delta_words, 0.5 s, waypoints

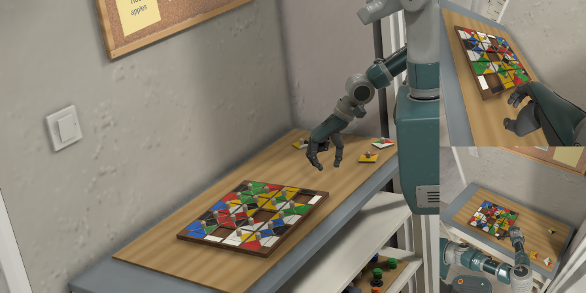R 171 783 1719, -1 100 -1, -100 -1 2, 29, tips 15 25 125, 24 68 125, 7 69 125, -10 40 66, -21 39 59. Base. Camera 1691, -6 37 93, 99 16 0

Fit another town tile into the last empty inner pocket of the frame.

R right 100 away 103 cw 33t500500500i500500500m500500500r500500500l500500501 B500500500
